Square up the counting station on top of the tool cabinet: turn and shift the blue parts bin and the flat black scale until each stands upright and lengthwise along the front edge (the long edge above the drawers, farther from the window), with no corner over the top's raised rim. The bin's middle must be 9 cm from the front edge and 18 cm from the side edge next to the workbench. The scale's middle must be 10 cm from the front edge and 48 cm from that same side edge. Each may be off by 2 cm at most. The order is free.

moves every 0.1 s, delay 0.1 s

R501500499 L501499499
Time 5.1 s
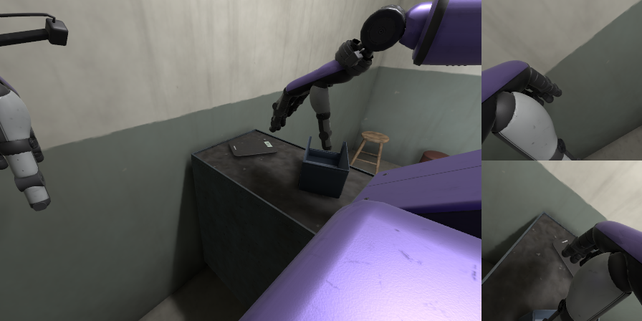C531 R551569411500600500431500572168t526481716i537682718m507683719r478684713l451681680e677499315 L397559337500600500569500428168t526519716i537318718m507317719r478316713l451319680e343503220

Rt500499499i500502499 L501499499
Rt500493497i500509496m500505497r500502499
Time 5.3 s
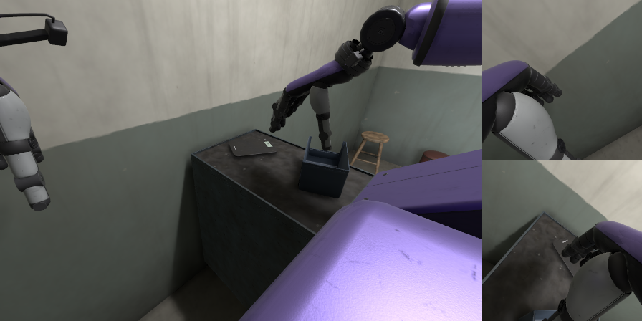C531 R551569411500600500431500572168t526482716i537683718m507683719r478684713l451681680e677499315 L397558337500600500569500428168t526519716i537318718m507317719r478316713l451319680e343503220

Rt498485493i500517490m500513492r500509494l500506497
Rt505481490i500517488m500511491r500514490l500514491
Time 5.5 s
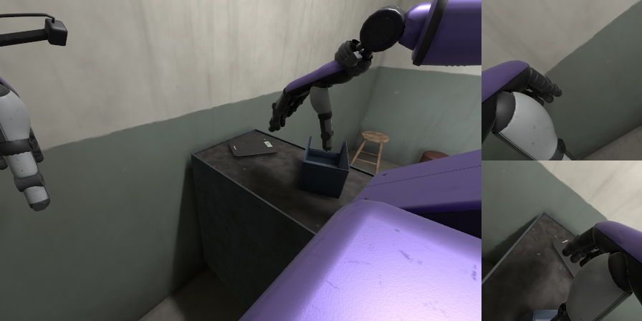C531 R551569411500600500431500572168t526474713i537691714m507689715r478687711l451682679e677499315 L397559337500600500569500428168t526519716i537318718m507317719r478316713l451319680e343503220

Rt502483489i500515488m500516488r500519487l500520485
Rt502489492i500509492m500513490r500510492l501515489
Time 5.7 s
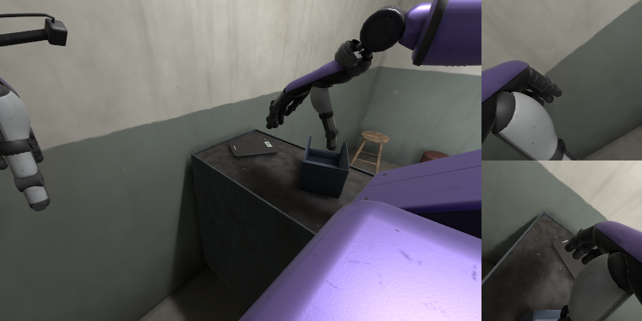C531 R550569411500600500431500572168t530461706i537702705m507698708r478699702l451693672e677499315 L397559337500600500569500428168t526519716i537318718m507317719r478316713l451319680e343503220

Rt495496496r500509493
Rt498499499l499506495
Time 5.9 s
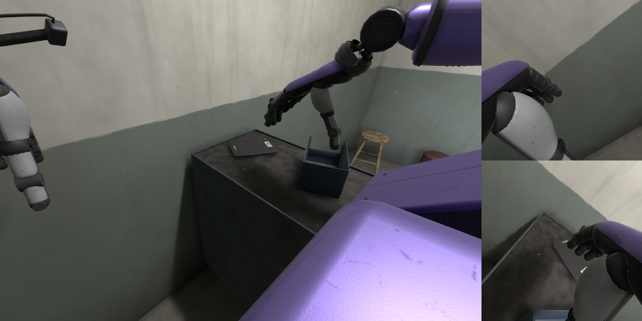C531 R551569411500600500431500572168t528457702i537706701m507706702r478704698l452700666e677499315 L397559337500600500569500428168t526519716i537318718m507317719r478316713l451319680e343503220

Rt499501500i500499501m500500501r500501500l499500500
R500499502500501500500t500507504i500490508m500491508r500490509l499490508
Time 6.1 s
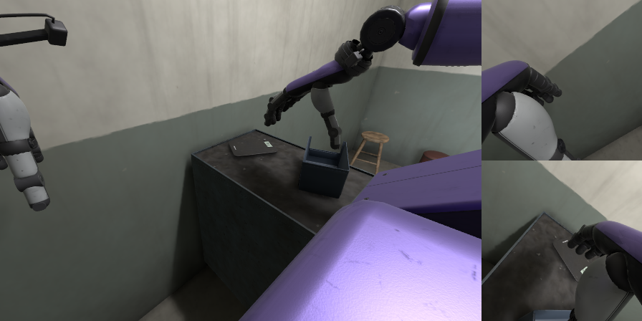C531 R551569411500600500431500572168t526457702i537706701m507707702r478707696l451702664e677499315 L397559337500600500569500428168t526519716i537318718m507317719r478316713l451319680e343503220

R497500509500502500500t500512507i500488510m500488510r500488510
R492502520500504500500i500487509m500487509r500488509l500491507
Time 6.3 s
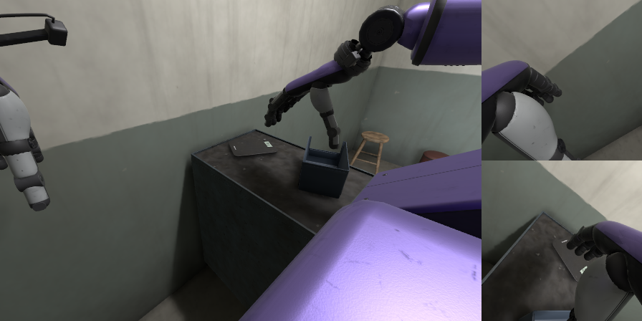C531 R550569413500600500432500573168t526464706i537698708m507699709r478699704l451693672e676498317 L397558337500600500569500428168t526519716i537318718m507317719r478316713l451319680e343503220

R487504531501506500500i500494504m500495504r500494504l500497502
R484505538501507501500i500496503m500496503r500497502l500498502
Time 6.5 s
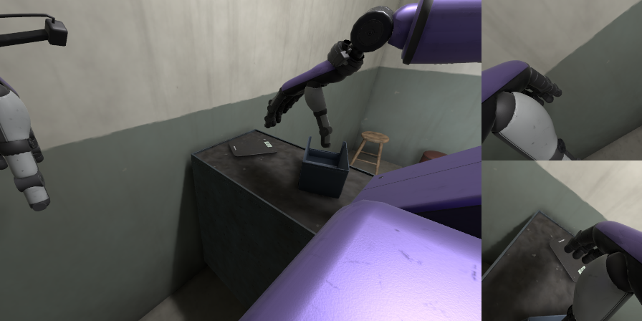C531 R547570420501600499436501576168t526469709i537692712m507693713r478693708l451690674e672495324 L397558337500600500569500428168t526519716i537318718m507317719r478316713l451319680e343503220

R483505540502508502500l500499501
R484506540503508502500t500501501m500498501e473499551
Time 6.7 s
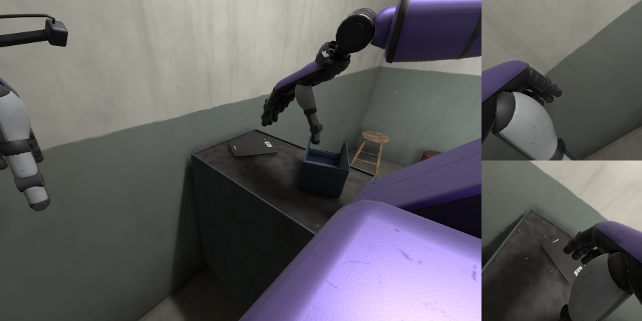C531 R543571429501600497440503580168t526470709i537691714m507691715r478692708l451689674e667492333 L397559337500600500569500428168t526519716i537318718m507317719r478316713l451319680e343503220

R484507538503508502500t500502501i500498500m500499500
R485508537504507502500t500501501i500500499
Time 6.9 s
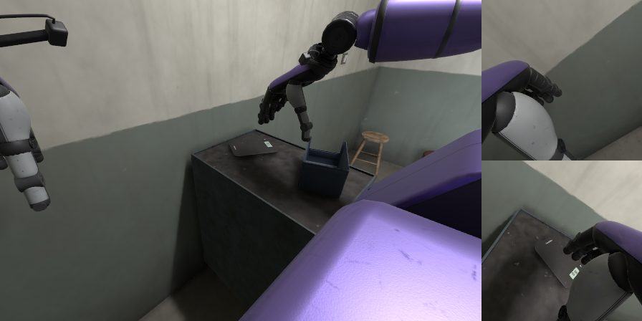C531 R539573438501600497446503584168t526471710i537690714m507691715r478692708l451689675e662492342 L397559337500600500569500428168t526519716i537318718m507317719r478316713l451319680e343503220

R485510535504507502500t500502502
R486512533505507503500i500501500m500501500
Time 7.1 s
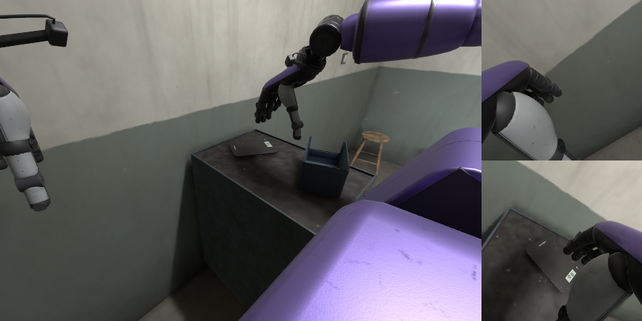C531 R535575446502600497451504587168t526471711i537690713m507691715r478692708l451689675e656491349 L397559337500600500570500428168t526519716i537318718m507317719r478316713l451319680e343503220

R487514533505506503500e471498533
R487516532504506503500e469497532
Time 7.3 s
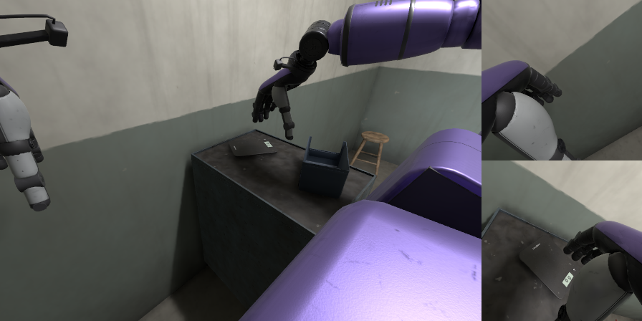C531 R532579454502600498455503589168t526473712i537691714m507691715r478692708l451689675e651490354 L397559337500600500569500428168t526519716i537318718m507317719r478316713l451319680e343503220

R487517532504506503500
R487519532505506503500
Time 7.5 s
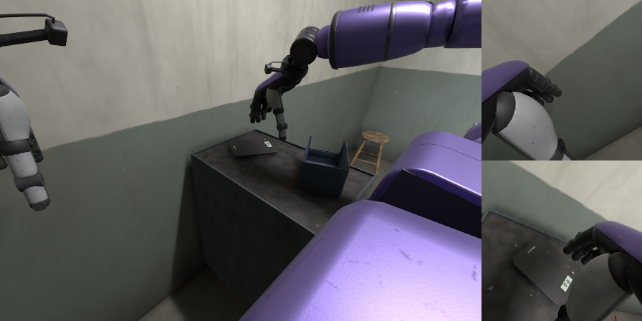C531 R529583461502600497459503591168t526473712i537690714m507691715r478692708l451689675e645489360 L397558337500600500570500428168t526519716i537318718m507317719r478316713l451319680e343503220

R488520531505507503500
R487521531504507503500
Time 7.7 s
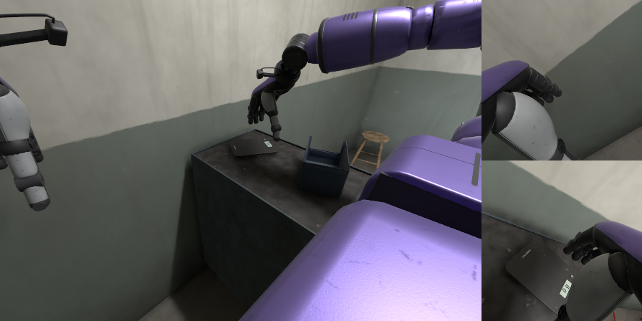C531 R526588468502600498464503593168t526473712i537690714m507691715r478692708l451689675e639489365 L397558337500600500569500428168t526519716i537318718m507317719r478316713l451319680e343503220

R487521531504506503500
R487521530505506502500e464506530
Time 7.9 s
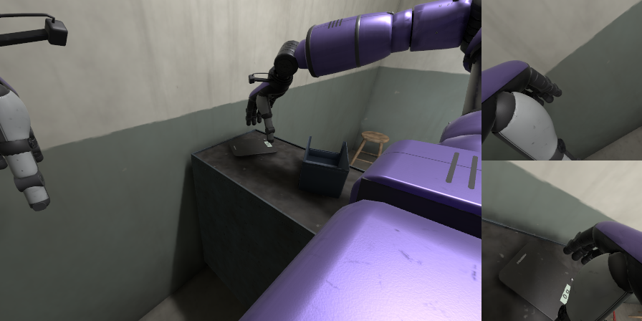C531 R522593475502600497469503595168t526473712i537690714m507691715r478692708l451689675e632489371 L397558336500600500570501428168t526519716i537318718m507317719r478316713l451319680e343503220

R489519527505505503500e466506527
R492513520505504503500e471504520
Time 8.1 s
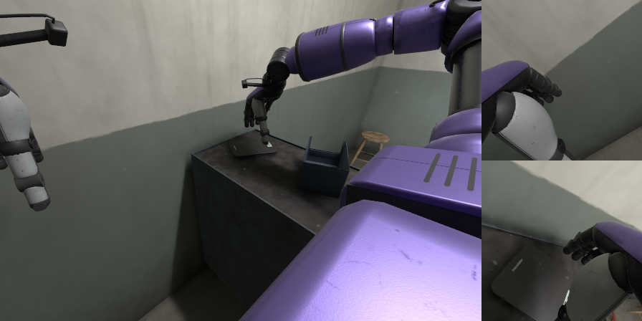C531 R519598482502600498473503596168t526473712i537690714m507691715r478692708l451689675e626490376 L397559336500600500569500428168t526519716i537318718m507317719r478316713l451319680e343503220

R496506512e478503515
R499501505504501502500
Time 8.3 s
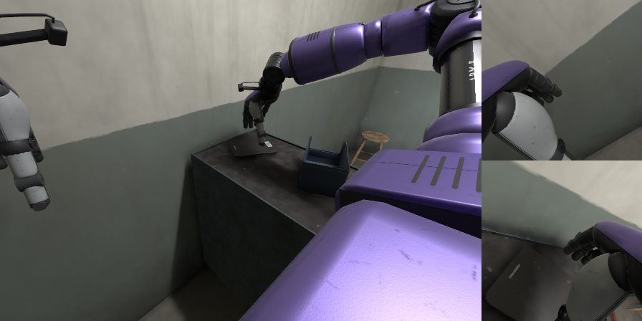C531 R518600485501600499475501597168t526473712i537690714m507691715r478692708l451689675e623490378 L397559336500600500569500428168t526519716i537318718m507317719r478316713l451319680e343503220

hold
hold
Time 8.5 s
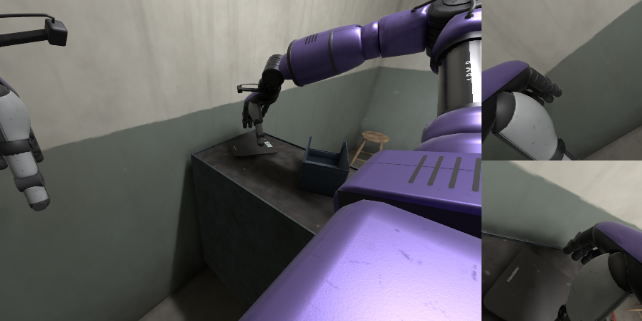C531 R518600486500600500475500597168t526473712i537690714m507691715r478692708l451689675e623490378 L397559337500600500569500428168t526519716i537318718m507317719r478316713l451319680e343503220

R501498499
R501499500501500501500
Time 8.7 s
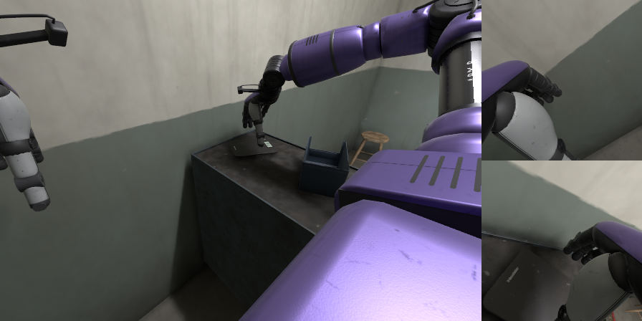C531 R518600486500600501475499597168t526473712i537690714m507691715r478692708l451689675e624490378 L397559337500600500569500428168t526519716i537318718m507317719r478316713l451319680e343503220

R501505500
R502514500500501500500
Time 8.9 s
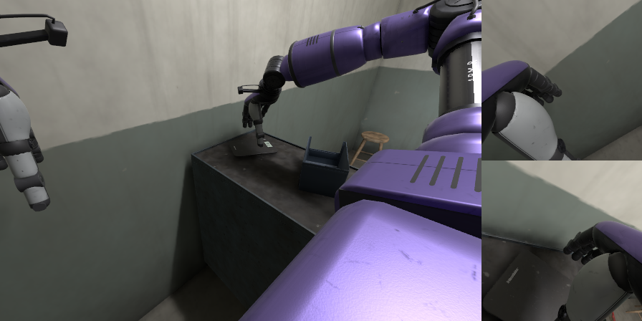C531 R518601486499600502475498597168t526473712i537690714m507691715r478692708l451689675e624491378 L397559337500600500569500428168t526519716i537318718m507317719r478316713l451319680e343503220

R502523500
R501529500500501500500
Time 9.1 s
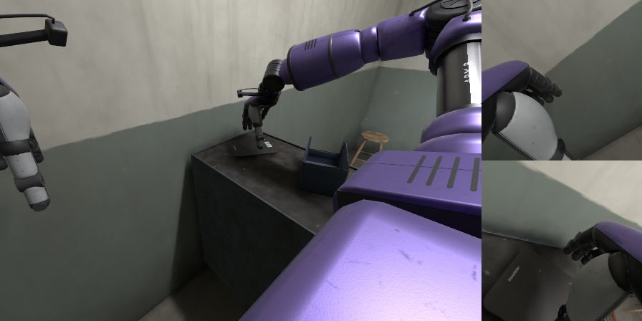C531 R518606486500600501476499597168t526473712i537690714m507691715r478692708l451689675e622492380 L397559337500600500569500428168t526519716i537318718m507317719r478316713l451319680e343503220

R502527499
R502522498
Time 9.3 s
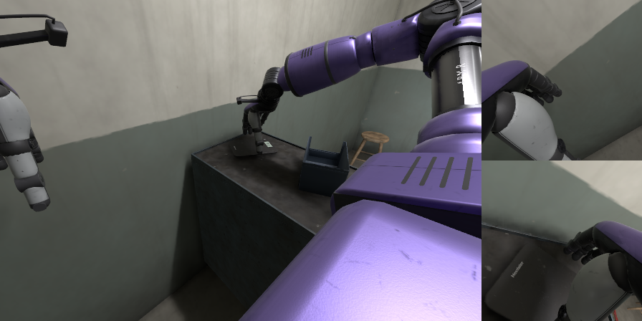C531 R518613486500600501476499597168t526473712i537690714m507691715r478692708l451689675e621494381 L397559336500600500569500428168t526519716i537318718m507317719r478316713l451319680e343503220

R502514498
R502509498501500501500
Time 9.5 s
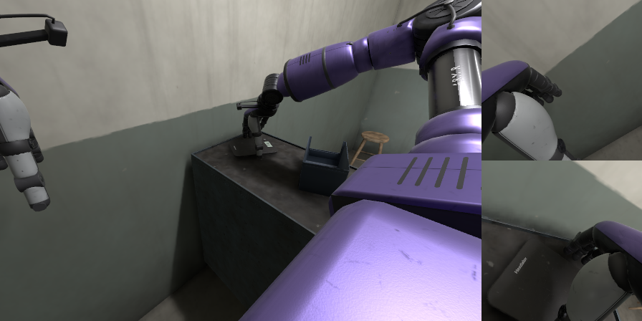C531 R518617486500600501476499597168t526473712i537690714m507691715r478692708l451689675e620495382 L397559336500600500569500428168t526519716i537318718m507317719r478316713l451319680e343503220

R501503499
hold
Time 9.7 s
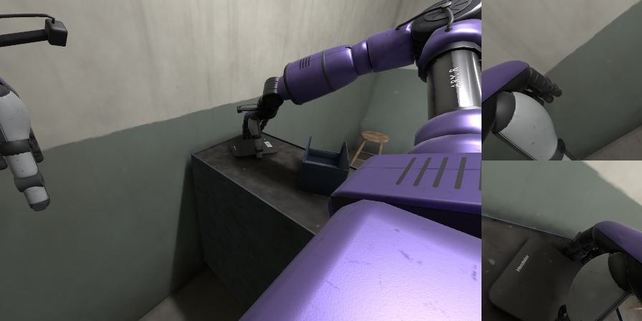C531 R517618486499600502476498597168t526473712i537690714m507691715r478692708l451689675e621496383 L397559337500600500569500428168t526519716i537318718m507317719r478316713l451319680e343503220

hold
R502496499t501504502i500497502m500497502r500497502l500492505
R502493499t500512505i500489505m500488504r500489505l500486509
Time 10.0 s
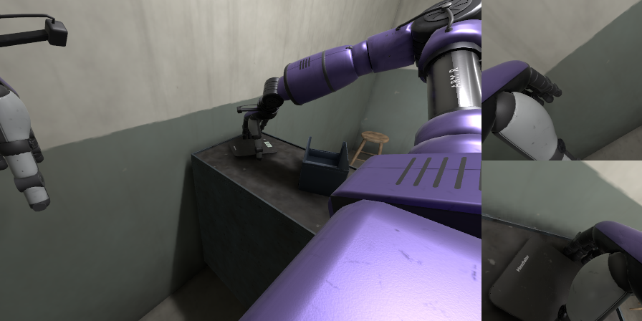C531 R517618486499600502476498597168t526473712i537690714m507691715r478692708l451688675e621496383 L397559337500600500569500428168t526519716i537318718m507317719r478316713l451319680e343503220

R502494499t500513505i500488505m500487504r500487504l500487507
R502496499t500512503i500489503m500489502r500488502l501492504
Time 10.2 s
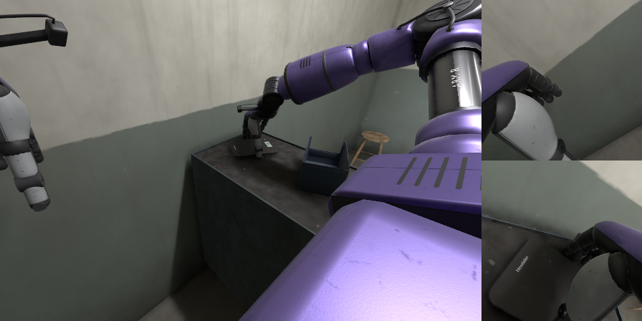C531 R517617486499600502476498597168t526480715i537683717m507683718r478685712l451678682e621496382 L397559337500600500569500428168t526519716i537318718m507317719r478316713l451319680e343503220

R502498499t500497499i500491501m500493501r500489500l500497501
Ri500498501m500500501r500494500l499503499
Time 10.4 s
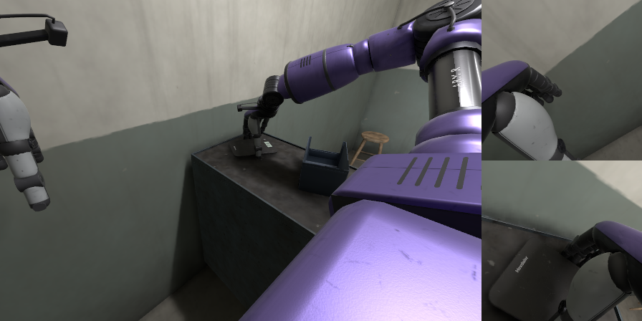C531 R518616486499600502476498597168t526484716i537677719m507678719r478677713l452668686e621496382 L397559337500600500569500428168t526519716i537318718m507317719r478316713l451319680e343503220

Rt500503501i500498501m500500501r500499500
Rt500512503i500497501m501500500r500499500
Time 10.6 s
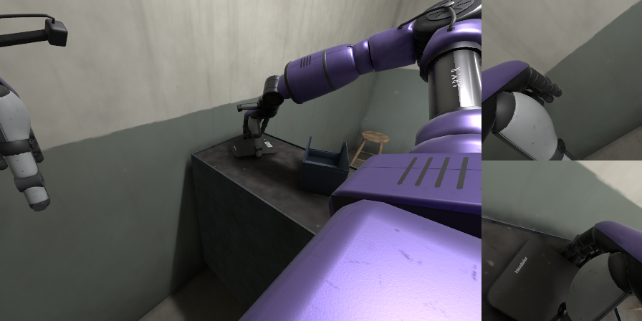C531 R518616486499600502476498597168t526480715i537676719m507677720r478674712l452668686e621496382 L397559336500600500569500428168t526519716i537318718m507317719r478316713l451319680e343503220

Rt500513504i500493502m500496500r500497501
Rt500511503i500493502
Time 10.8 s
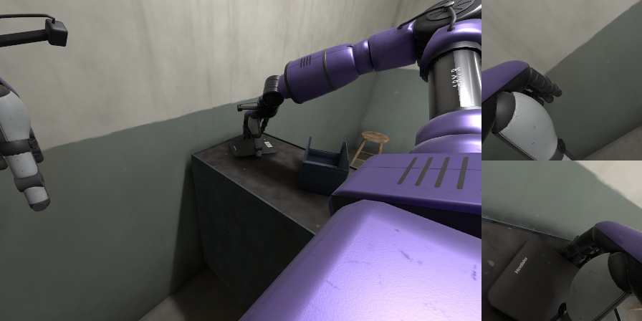C531 R518616486499600502476498597167t526483716i537676719m507677720r478675712l452671685e621496382 L397559337500600500569500428168t526519716i537318718m507317719r478316713l451319680e343503220

R503499499500503500500t500515504i500487501m500492500r500496501l500498501
R505499500501506500500i500488501r500497500
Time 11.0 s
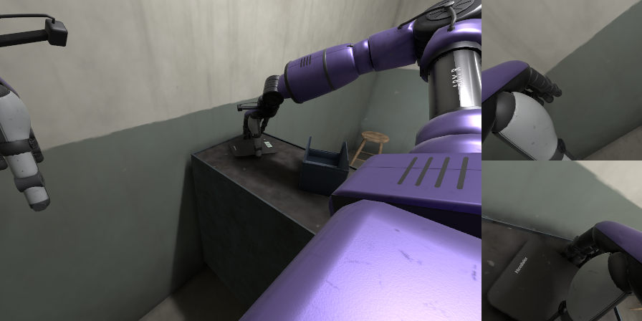C531 R518616486499600501477499597167t526483716i537675720m507676720r478674713l452671685e621495382 L397559337500600500569500428168t526519716i537318718m507317719r478316713l451319680e343503220

R508499500501510500500m500494500e473492508
R511499500501513500500i499492501e470490508
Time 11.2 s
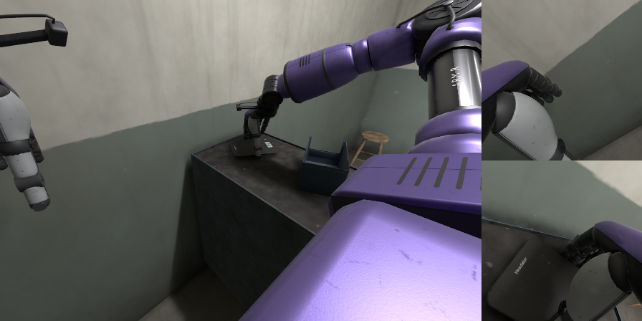C531 R519616487499600501482499598166t526481716i537673719m507674719r478673713l452669686e619494382 L397559337500600500569500428168t526519716i537318718m507317719r478316713l451319680e343503220

R512499501501515500500r500497501
R512499501501516500500
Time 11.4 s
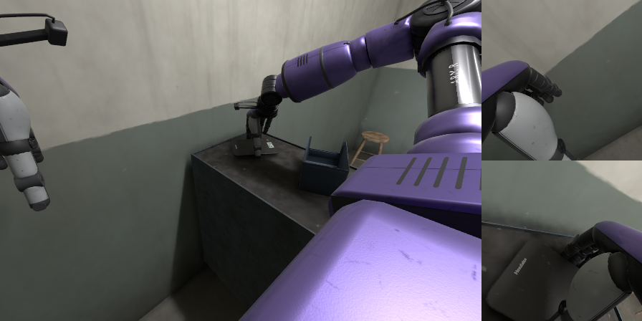C531 R521616487499600501493499600166t525481716i537673719m507674719r478673712l452669686e617491382 L397559336500600500569500428168t526519716i537318718m507317719r478316713l451319680e343503220

R512499501501517499500
R511499501501517499500t502517505
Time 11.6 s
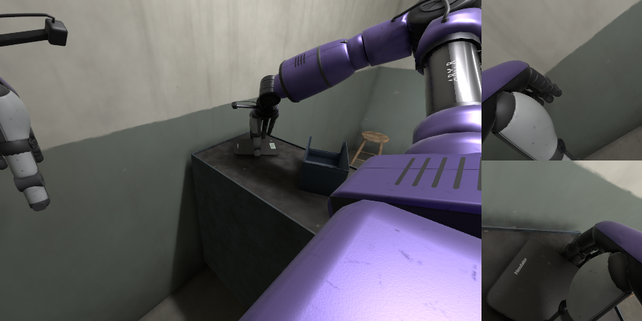C531 R523616487499600501506499600166t525481716i537673719m507674719r478674713l452669686e613490382 L397559336500600500569500428168t526519716i537318718m507317719r478316713l451319680e343503220

R511499501501516499500
R511499501501516499500
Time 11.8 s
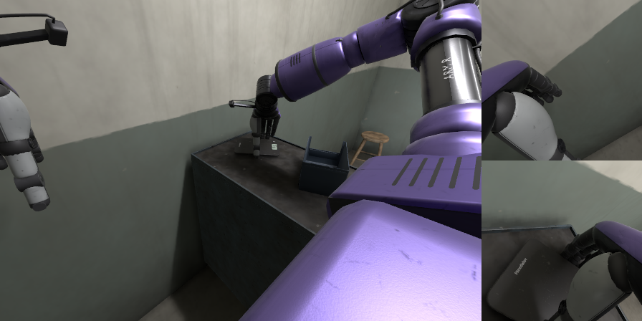C531 R525616488499600501519499598166t525481716i537673719m507674719r478674713l452669686e610488383 L397559336500600500569500428168t526519716i537318718m507317719r478316713l451319680e343503220

R511499501500516499500
R511499501501516499500e461496511
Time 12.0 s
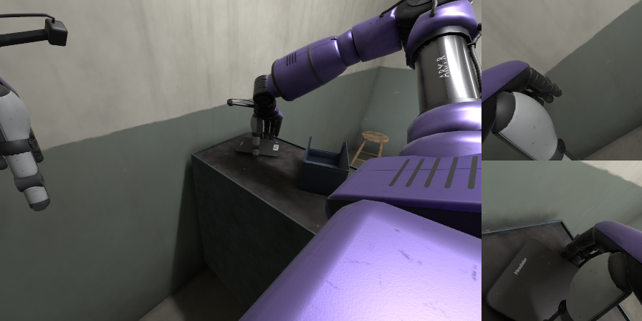C531 R528616488499600501531499595166t526481716i537673719m507674719r478673713l452669686e606487383 L397559336500600500569500428168t526519716i537318718m507317719r478316713l451319680e343503220

R512499501501516499500
R513499501501516498500
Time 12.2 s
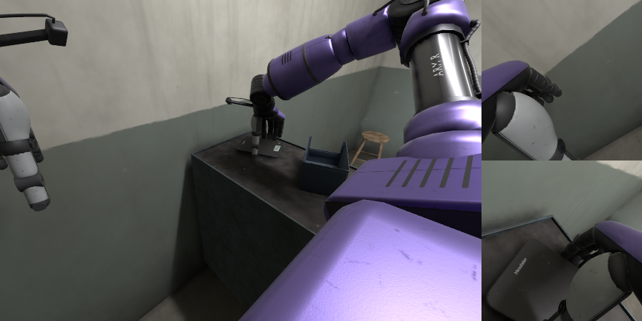C531 R530616489499600501543499590166t526482716i537673719m507674719r478674713l452669686e602485384 L397559336500600500569500428168t526519716i537318718m507317719r478316713l451319680e343503220

R512499502501516499500e470510515 L502499499
R512499503501516499500e478518517
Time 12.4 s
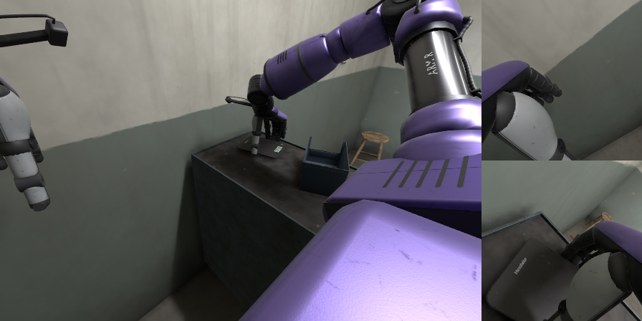C531 R532616489500600501554499584166t526481716i537673719m507674719r478673713l452669686e600486385 L397559337500600500569500428168t526519716i537318718m507317719r478316713l451319680e343503220

R512499503500514499500e476515516
R511499503500512499500e472509513
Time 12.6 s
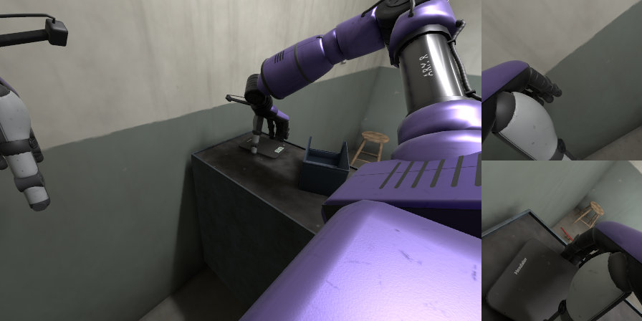C531 R535616490500600501564499577166t526481716i537673719m507674719r478673713l452669686e599488387 L397558336500600500569500428168t526519716i537318718m507317719r478316713l451319680e343503220

R508499502501509499500e473507511
R505499500501505499500
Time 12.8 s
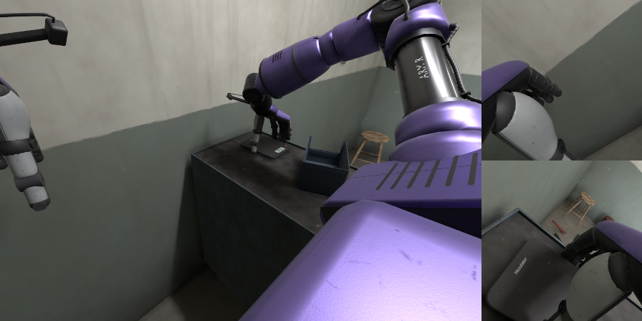C531 R537616490500600501570500571166t526481716i537673719m507674719r478673713l452669686e597489388 L397558336500600500569500428168t526519716i537318718m507317719r478316713l451319680e343503220

R504499500
hold
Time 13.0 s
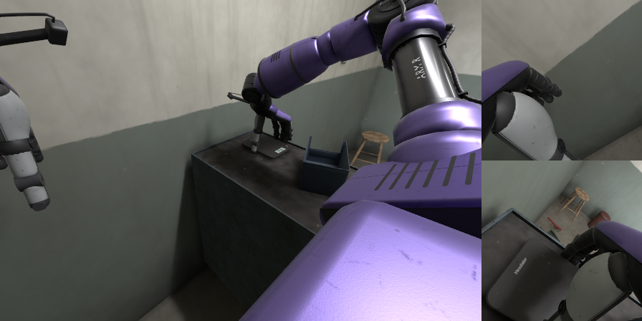C531 R537616490500600501572499569166t527481716i537673719m507674719r478673713l452669686e597489388 L397558336500600500569500428168t526519716i537318718m507317719r478316713l451319680e343503220

Rt501516504i500491502r500499500
hold
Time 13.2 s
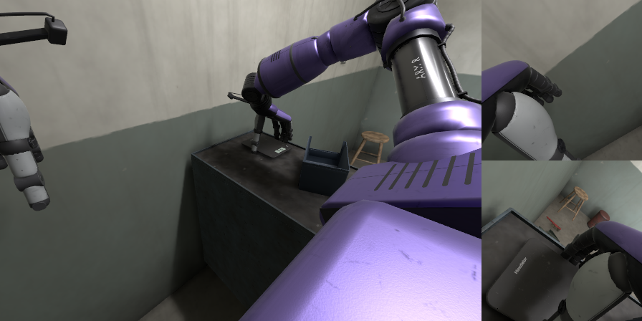C531 R537616491500600500572499569166t527481716i537673719m507674719r478673713l452669686e597489388 L397558336500600500569500428168t526519716i537318718m507317719r478316713l451319680e343503220

R502499500t500512503i500493501m500497500
R503499500t500504501i500498500m500499500
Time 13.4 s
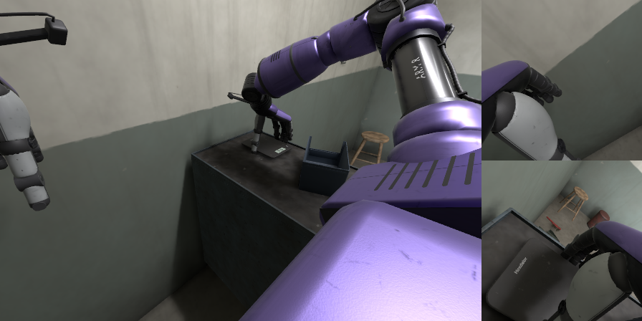C531 R537616491500600501572499569166t527481716i537673719m507673719r478673713l452669686e596489388 L397558336500600500569500428168t526519716i537318718m507317719r478316713l451319680e343503220

R503498501t500499500i500501500m500501500r500501500l500501500
R502497501502500498500t500499499i500503500m500503500r500503500l500502499
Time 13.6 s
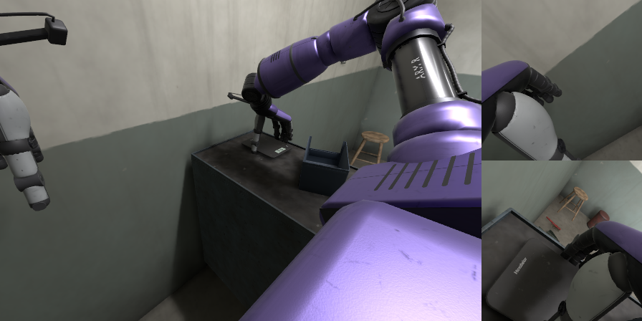C531 R538616491501600501572499569167t527479715i537672719m507673719r478673713l452669686e597489388 L397558336500600500569500428168t526519716i537318718m507317719r478316713l451319680e343503220

R501496499503500497500t500496498i500504500m500504500r500504500l500503498
R500494498504500496500t500497498i500505500m500505500r500505500l500505498e476503508
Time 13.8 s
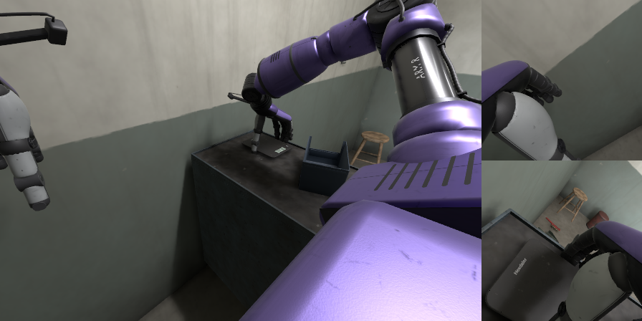C531 R538616491502600502572497569168t527477715i537675719m507675719r478675713l452668686e595488388 L397558336500600500569500428168t526519716i537318718m507317719r478316713l451319680e343503220

R500493499505500496500t500497497i500509498m500509499r500509499l499511495e478505509
R502495500504500496500t500501500r500508499l500508496e481509510
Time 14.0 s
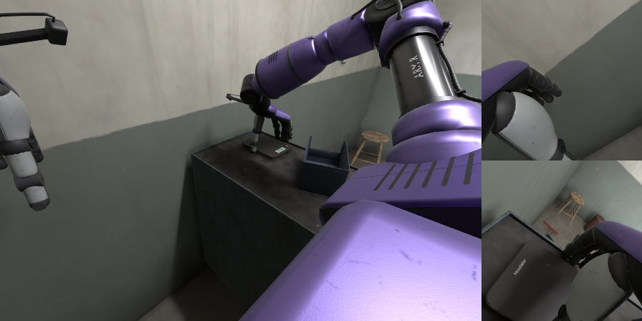C531 R538615491505600506572492569168t527475713i537679719m507679719r478678713l452669686e594488388 L397559336500600500569500428168t526519716i537318718m507317719r478316713l451319680e343503220

R505497502502500497500t499503502i500504499l499510495e485513511
R508498505t500505503
